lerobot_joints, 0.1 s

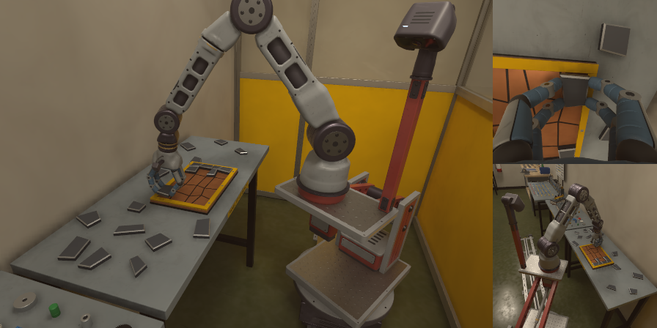R joints 40 31 115 -4 26 14, 701 -343 42, 8 -11 -99, 64 -76 13, 37, tips 18 -26 146, 18 28 146, -18 24 145, -18 -24 146. Torso joints 361. Base. Camera 1051 476 546, -59 -68 -43, -76 65 2
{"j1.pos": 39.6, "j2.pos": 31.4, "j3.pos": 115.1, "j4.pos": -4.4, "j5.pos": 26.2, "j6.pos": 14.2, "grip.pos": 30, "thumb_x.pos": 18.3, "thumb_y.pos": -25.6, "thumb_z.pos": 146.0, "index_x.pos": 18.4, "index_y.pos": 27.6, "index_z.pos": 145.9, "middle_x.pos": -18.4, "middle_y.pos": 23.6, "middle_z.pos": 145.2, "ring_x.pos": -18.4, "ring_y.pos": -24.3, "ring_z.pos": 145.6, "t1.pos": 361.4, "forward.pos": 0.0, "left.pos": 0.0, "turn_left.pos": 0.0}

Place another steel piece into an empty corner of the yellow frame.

{"j1.pos": 39.8, "j2.pos": 31.9, "j3.pos": 114.9, "j4.pos": -3.8, "j5.pos": 26.3, "j6.pos": 13.9, "grip.pos": 18, "thumb_x.pos": 18.3, "thumb_y.pos": -14.3, "thumb_z.pos": 142.8, "index_x.pos": 18.4, "index_y.pos": 11.3, "index_z.pos": 141.7, "middle_x.pos": -18.4, "middle_y.pos": 11.8, "middle_z.pos": 141.4, "ring_x.pos": -18.4, "ring_y.pos": -13.5, "ring_z.pos": 142.3, "t1.pos": 361.4, "forward.pos": 0.0, "left.pos": 0.0, "turn_left.pos": 0.0}
